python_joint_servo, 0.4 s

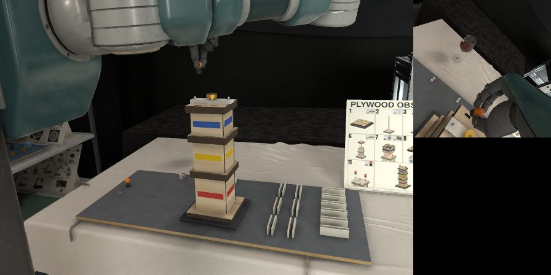R joints 94 47 -77 122 67 -91 66, 501 -90 432, -2 -4 -100, 100 9 -2, 11, tips 15 33 124, 24 58 125, 7 58 125, -11 43 56, -22 42 51. Torso joints 756. Base. Camera -336 -407 498, 90 33 -29, 33 -94 -5
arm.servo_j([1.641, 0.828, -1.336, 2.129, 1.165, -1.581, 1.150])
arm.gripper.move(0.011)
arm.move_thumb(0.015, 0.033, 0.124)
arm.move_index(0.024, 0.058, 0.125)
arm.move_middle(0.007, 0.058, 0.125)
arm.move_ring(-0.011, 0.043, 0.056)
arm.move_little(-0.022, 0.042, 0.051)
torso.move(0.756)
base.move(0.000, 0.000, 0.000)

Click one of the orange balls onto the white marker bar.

arm.servo_j([1.579, 1.076, -1.335, 2.235, 1.146, -1.540, 1.112])
arm.gripper.move(0.000)
arm.move_thumb(0.016, 0.040, 0.122)
arm.move_index(0.023, 0.055, 0.124)
arm.move_middle(0.006, 0.053, 0.123)
